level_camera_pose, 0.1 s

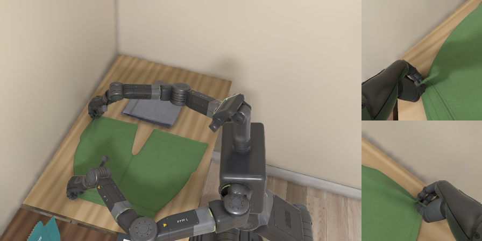R -303 1409 1306, -1 100 0, -96 -1 27, 0, tips 19 45 121, 27 59 125, 5 59 124, -12 56 122, -27 58 109. L -307 1409 862, -1 100 0, 96 1 -27, 0, tips 15 -46 120, 17 -60 124, 4 -60 124, -12 -58 122, -28 -59 109. Base. Camera 1424, 6 73 68, 100 -9 0
R424852577499600500404499527000t500500500i500500500m500500500r500500500l500500500 L423852465499600500596501473000t500500500i500500500m500500500r500500500l500500500 B500500500

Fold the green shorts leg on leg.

R425853577500600500404500527000t502530482i493479490m500489496r500499500l500498500 L424853465500600500596500473000t506472482i503522491m500510496r500502500l500501500
